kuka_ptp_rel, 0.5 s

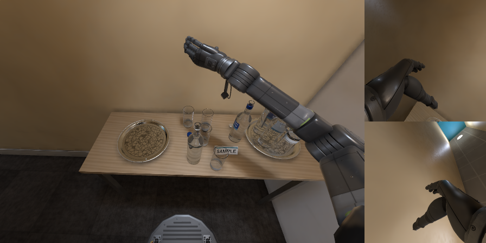R joints 67 37 -58 97 18 -15 -40, 649 -77 496, 99 4 15, -5 100 7, 96, tips 15 -12 123, 21 106 124, 4 106 125, -13 107 122, -28 104 102. L joints -9 23 82 122 94 -69 26, 261 525 439, 83 -53 -18, -55 -73 -41, 96, tips 15 12 123, 21 -106 124, 4 -106 125, -13 -107 122, -28 -104 102. Torso joints 347. Base. Head 0 47. Camera 75 1 698, 67 0 -74, 0 -100 0

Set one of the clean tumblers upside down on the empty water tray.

R: PTP_REL {A1 -3.33, A2 1.92, A3 -1.02, A4 -3.59, A5 24.22, A6 -14.21, A7 -0.69}
L: PTP_REL {A1 0.01, A2 -0.19, A3 -0.06, A4 -0.06, A5 0.02, A6 -0.01, A7 -0.26}
SET_torso({t1 1.3})
